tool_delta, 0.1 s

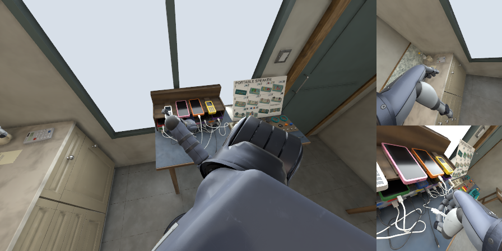R -3 627 482, -2 100 9, 77 -4 63, 1, tips 17 35 106, 18 57 109, 7 44 63, -10 42 56, -22 42 51. L -479 237 214, 0 100 0, 79 0 -61, 96, tips 15 12 123, 21 -106 124, 4 -106 125, -13 -107 122, -28 -104 102. Base. Head -53 50. Camera 757, 0 76 65, 100 0 0

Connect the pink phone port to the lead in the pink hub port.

R524511498498499528499t502514493i503486491m500500500r500500500l501500500 L501500500 B500500500
